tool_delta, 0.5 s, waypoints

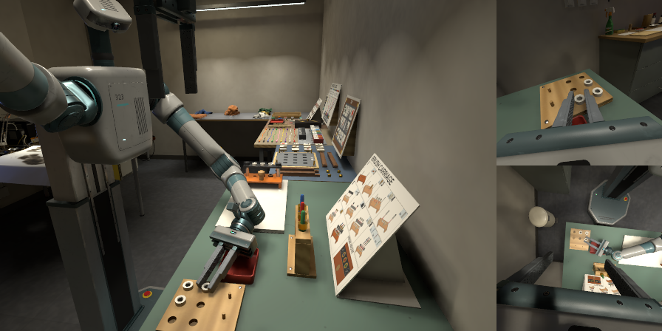R -132 16 521, 0 100 0, 20 0 98, 128. L -118 497 576, -46 36 -81, -87 0 49, 25. Base. Camera 528, -1 30 95, 100 3 0

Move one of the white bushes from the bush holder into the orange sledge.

R500500500500500500500 L535505471500500500475 B500500500
